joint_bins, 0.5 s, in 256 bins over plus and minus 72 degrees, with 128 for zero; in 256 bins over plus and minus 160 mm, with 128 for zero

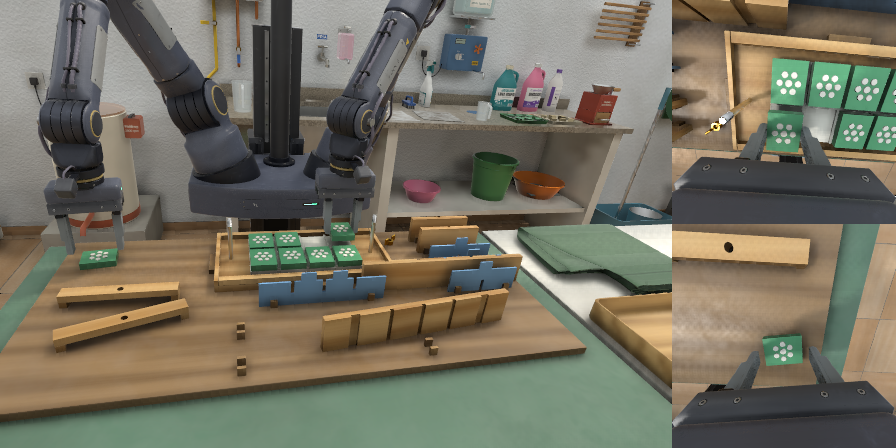R joints 19 23 -8 115 -26 36 -15, 369 -371 52, 0 0 -100, 14 -99 0, 70. L joints -18 33 4 120 -33 40 50, 366 91 73, 0 0 -100, 0 -100 0, 47. Torso joints 538. Base. Camera 1114 -108 452, -87 22 -43, 21 98 7

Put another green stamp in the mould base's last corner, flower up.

128 130 127 129 127 125 129 161 128 131 127 128 126 125 129 85 128 128 128 128
